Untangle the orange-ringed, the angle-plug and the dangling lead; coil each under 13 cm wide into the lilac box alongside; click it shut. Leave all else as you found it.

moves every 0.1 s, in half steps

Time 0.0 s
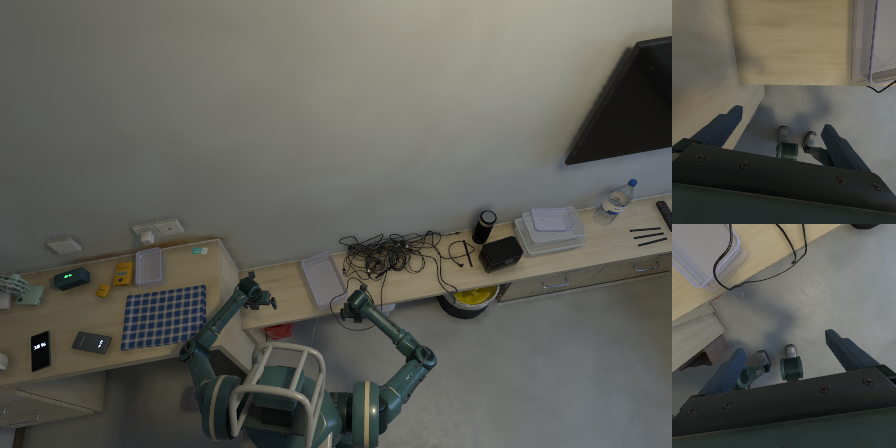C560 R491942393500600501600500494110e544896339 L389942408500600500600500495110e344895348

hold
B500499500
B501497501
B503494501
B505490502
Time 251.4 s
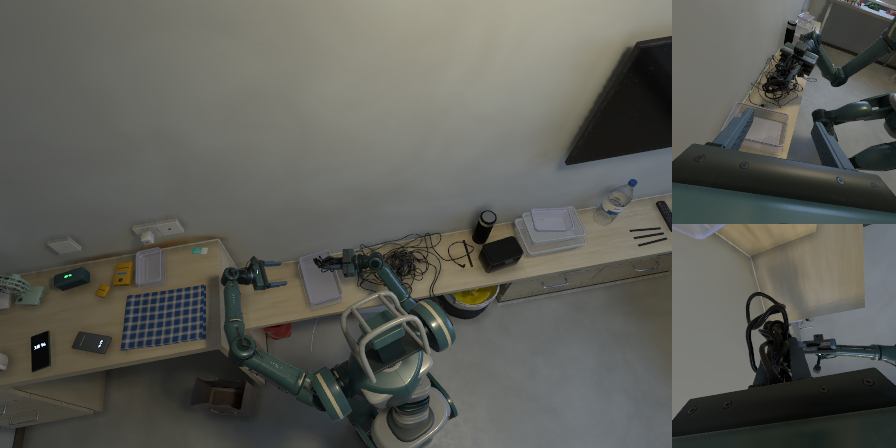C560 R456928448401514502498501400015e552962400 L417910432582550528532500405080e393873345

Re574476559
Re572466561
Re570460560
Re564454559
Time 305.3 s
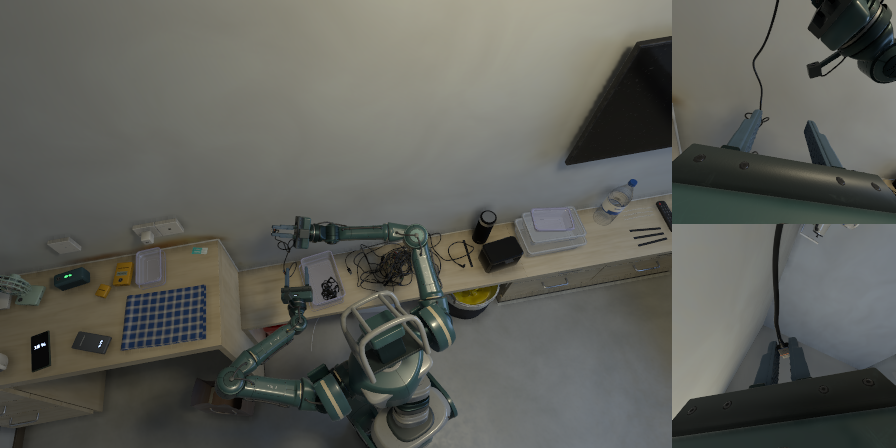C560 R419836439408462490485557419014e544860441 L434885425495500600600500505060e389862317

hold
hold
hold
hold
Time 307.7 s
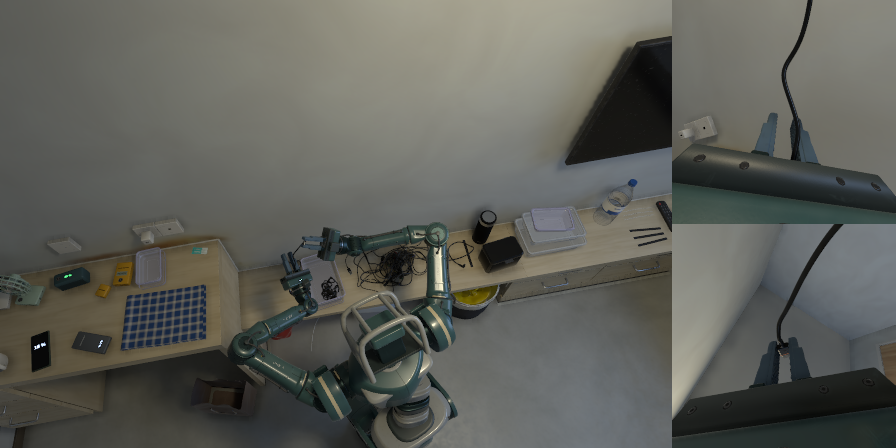C560 R448834426424439479473560424014e565865444 L424879438463466587569552550020e396864344

R546496515507496520500 L506486477506490543500e489524495
R544496515508496518500 L506486477507490539500e486526490
R527496509505496512500 L504492484504494526500e491520494
R509498504 Le497510497
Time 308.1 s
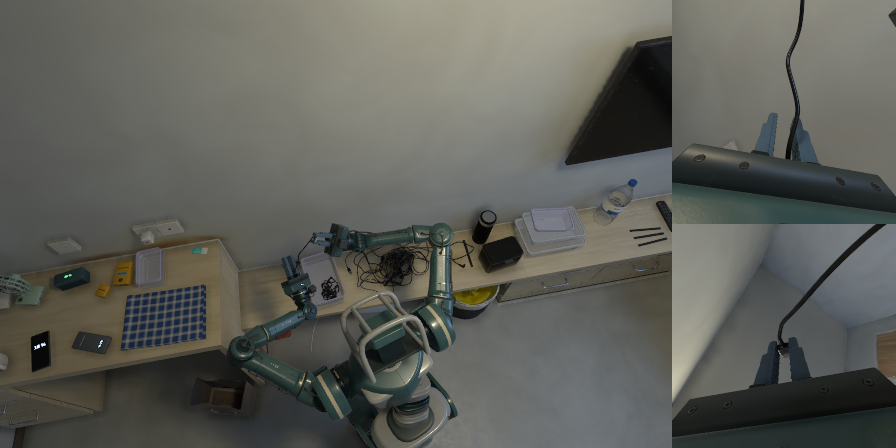C560 R456833429432431474468559426014e568868444 L425877433468454583550566556020e394868342

hold
hold
hold
L500500500
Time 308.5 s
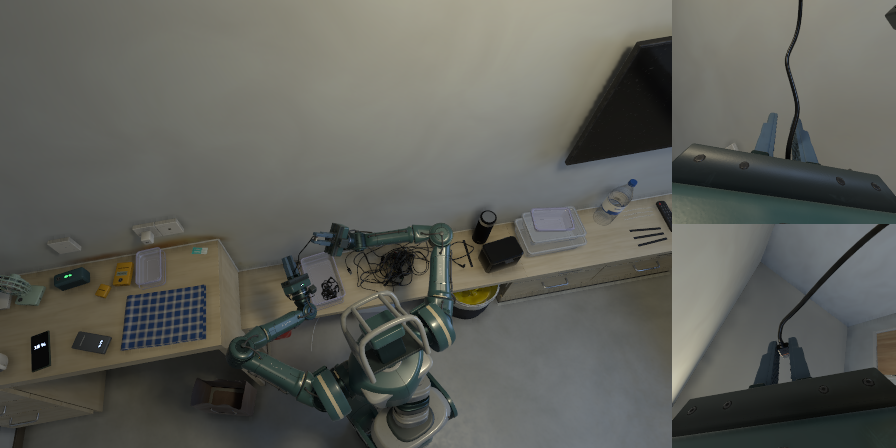C560 R456833429433431474468559426014e568868444 L425877433468453583550566556020e393868342

hold
hold
hold
hold
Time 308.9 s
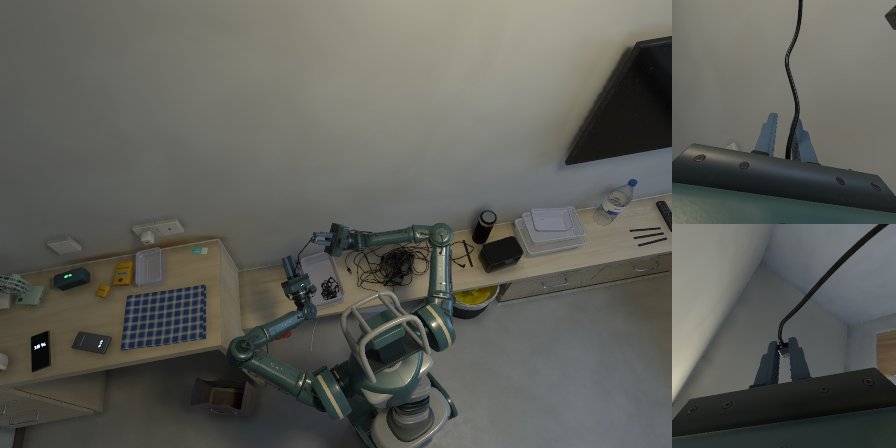C560 R456833429432431474468559426014e568868444 L425877433468454583550566556020e393868342

hold
hold
R476512566492530492500 L495500497500488500500
R452530630484560482500e491510504 L491500494500478500500
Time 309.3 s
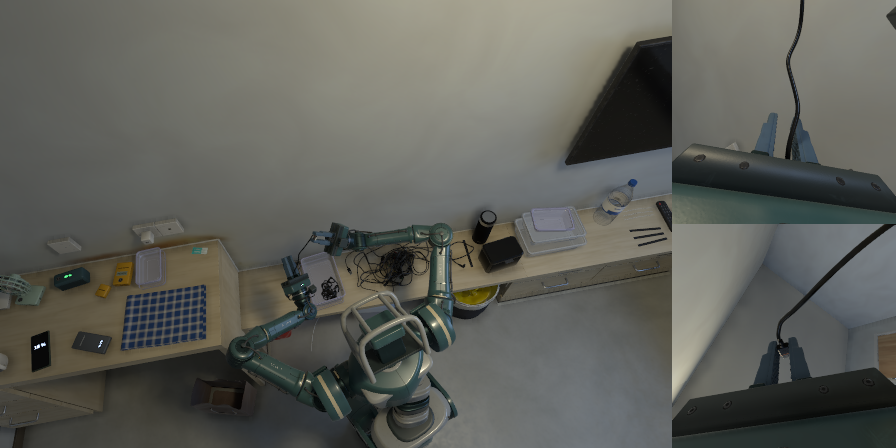C560 R454834433430432480464559428014e568869445 L424876433466454582548566558020e394869343

R444558655485570470500e489500502 L489502493500474500500e508516527
R448582646488568458500e486484497 L490500491502476500500e503526521
R458608630490560446500e486470490 L490500491500478500500e504522519
R466632613495552437500e481454485 L494500492500482500500
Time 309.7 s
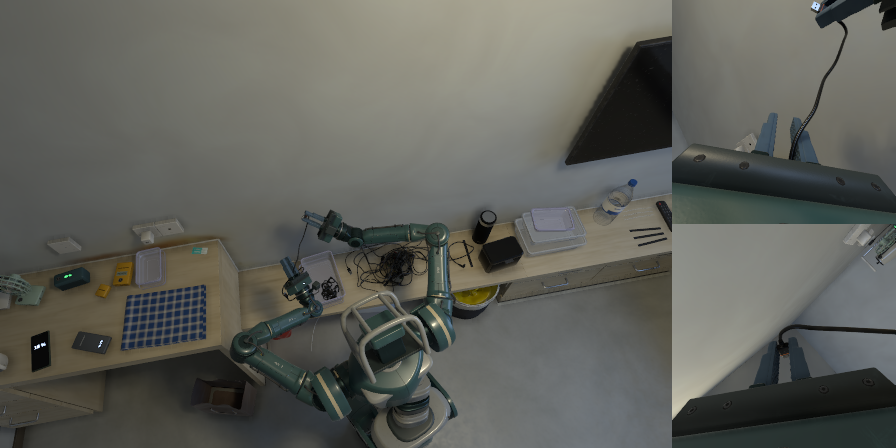C560 R444850463414454523450565442014e565867444 L422877432452453574538566565020e395872348

R478650589496540431500e476444480 L496500493500486502500
R488664565497530425500e467436474 L497500495500490500500
R504670536498516421500e462432468
R515674508499504419500e450428461 L500500498500500500500
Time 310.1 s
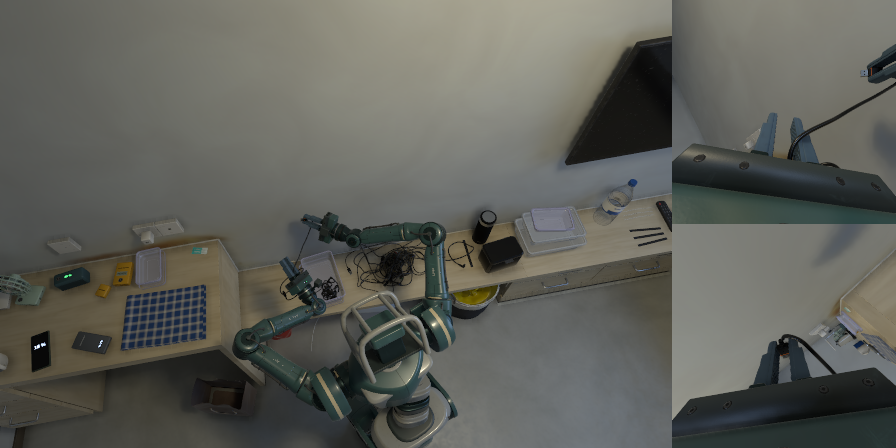C560 R440882476409501542477583449014e559855440 L422877431447454571533566568021e396873350

R527672480499490419500e448436459 L500500498500506500500
R537664458496478423500 L502498499502510500500
R548654429493464428500 L502494499502516500500
R556640404489454436500 L504492501502520500500
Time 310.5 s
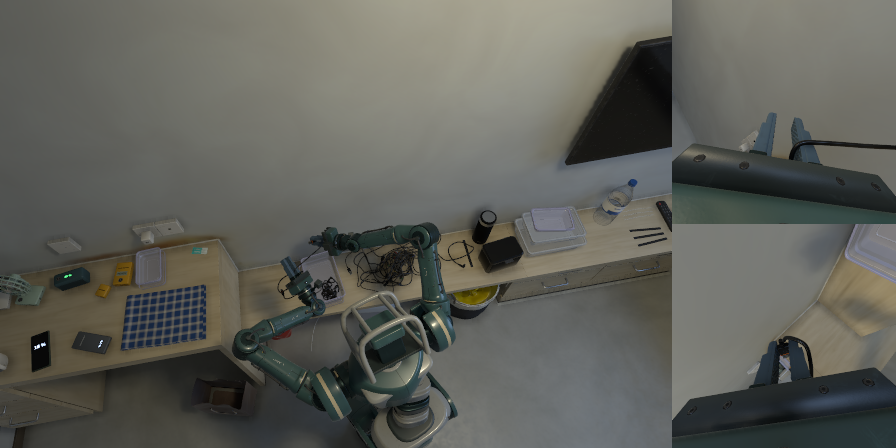C560 R445914465417549528529580448014e550845433 L423878432451454574536567565023e396873349

R566620382487444443500 L502488500502524499507
R574604364483434451500e538540532 L502484500503526497500
R572568347477428466500e564574550 L505486503500528498500
R575538335471426476500e578608560 L507488506500530498500
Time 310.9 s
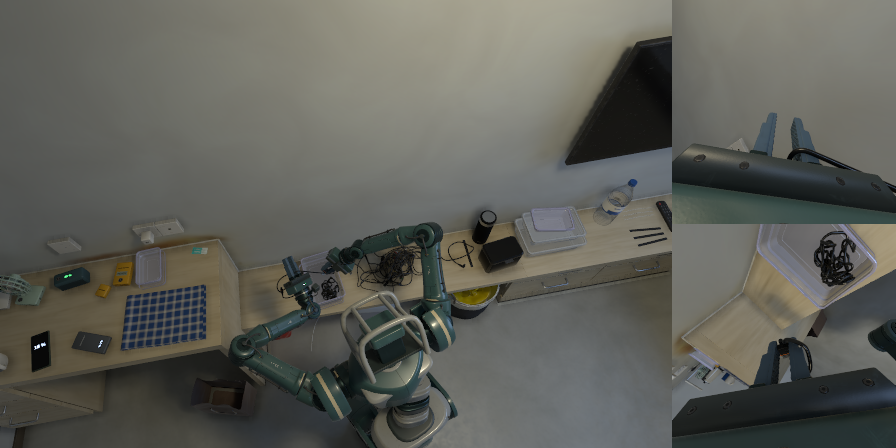C560 R457932438435575488572557462014e556851438 L425878433464453580546566559021e393873344

R570498338467426492500e580628554 L507490506500530498500
R570470340462426503500e564622540 L505488505500528498500
R563438349457432516500e547612526 L503488505500526500500
R557412357455438526500e533616518 L499486506502522500500
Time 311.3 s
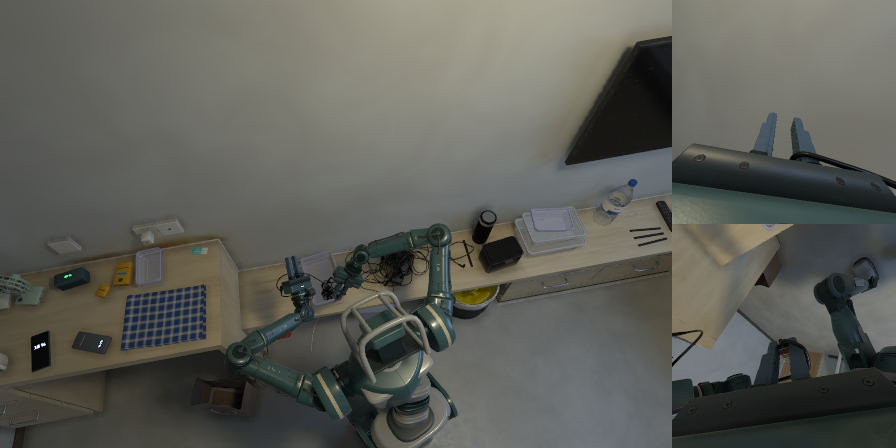C560 R469925407451565442584552487014e569873446 L429878434481454587558566548022e390873338

R549386374450446535500e520632513 L496488507502518500500
R540366392448454545500e503636505 L492488508504512501500
R531350415446466553500e489640495 L483488510505506503500e497494489
R514334450445482557500e467640484 L494494507501506502500
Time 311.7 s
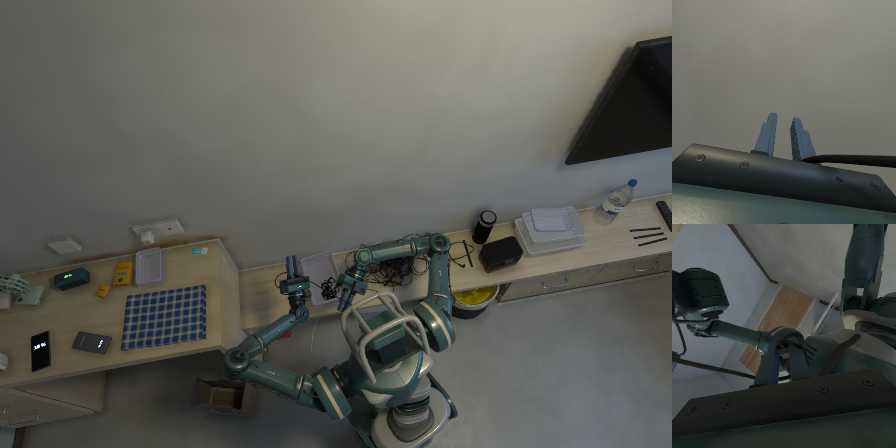C560 R476898385461525411569571490014e569899447 L429877435490453588563566542020e389873335

R502326484445496559500e445638472 L497496503500502500510
R492334506447508557500e427628462
R493392513466510537500e446582468 L493500502
R498454508484506517500e475536484 L496500501500500500490
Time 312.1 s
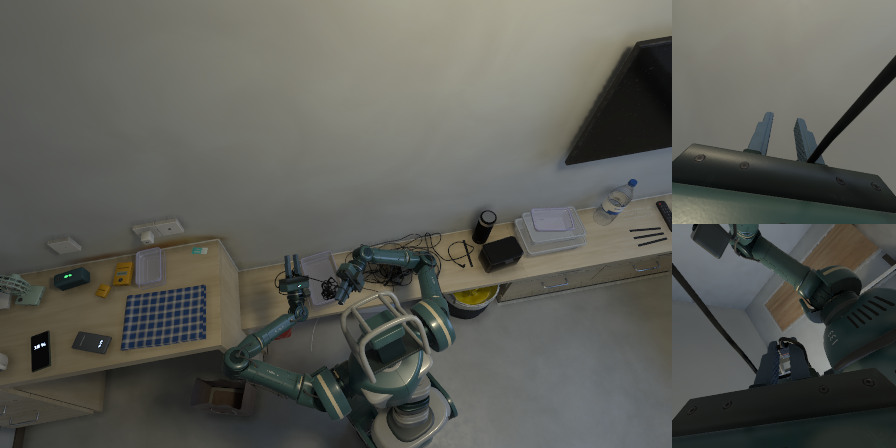C560 R475868385460481410541583464014e558922442 L429876435490454588563566541030e390872334

R501490502e497510495
hold
R502498500502500500500 L500500500501500502500
hold
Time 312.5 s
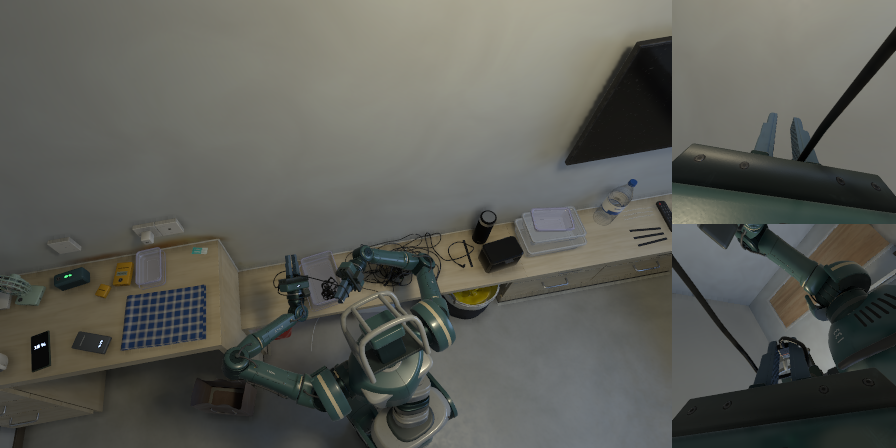C560 R475867385460479411540583462014e557923441 L429877435490453588563566542020e390872335

hold
hold
hold
hold
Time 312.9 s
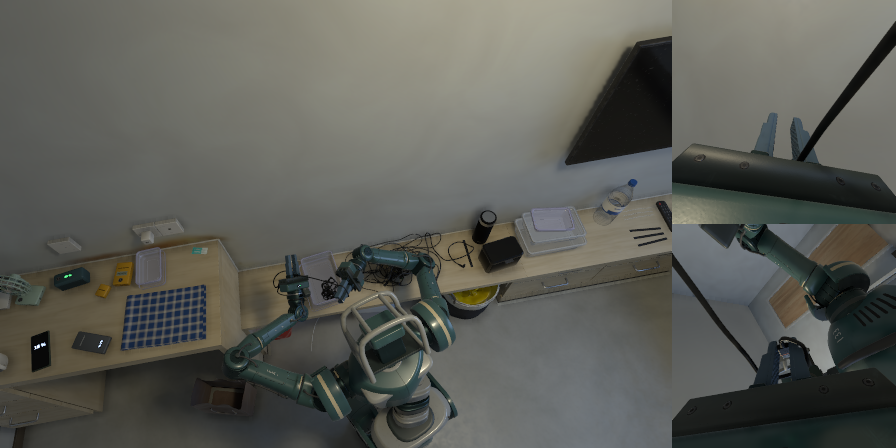C560 R475867385460479411540583462014e557923441 L429877435490453588562566542020e390872335

R485440527481516520500e459540476 L496500499500496500500
R468382562462532538500e417568453 L494500499500490500500
R457368594455546541500e418552457 L490502498500484500500
R451382616457556535500 L491502496500482500500
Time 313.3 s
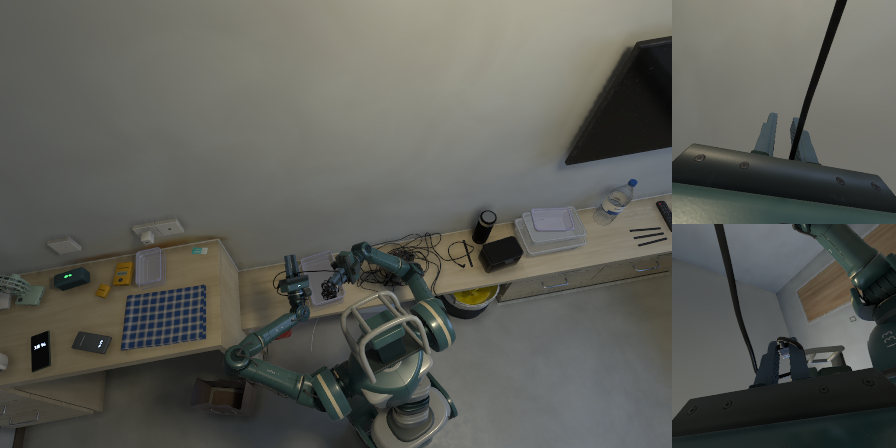C560 R469849396452454426515579441014e545932435 L428876435484453587560566546020e390872336

R447408635460564527500 L491502496500480500500
R444432647465568518500 L489502495500476502500
R441460659469572507500 L487502493500474502500
R445488660474574496500 L488500491500474500500e512498528
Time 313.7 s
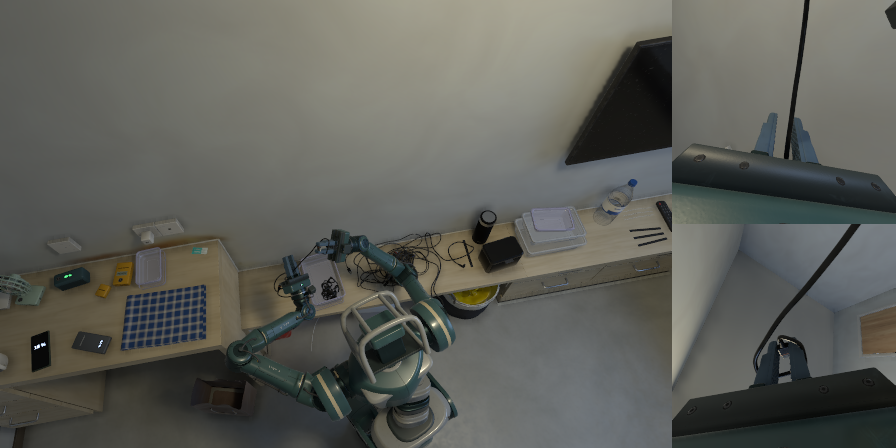C560 R458835424434432466474562426014e541931435 L425877434470453583551566555020e392873341

R449518652479572485500 L488500491500476500500e512496526
R456538640483566477500 L489500493500478500500
R463558629489560471500e605358560 L491502494500480500500
R471574619490552463500e589356540 L493500494500482500500
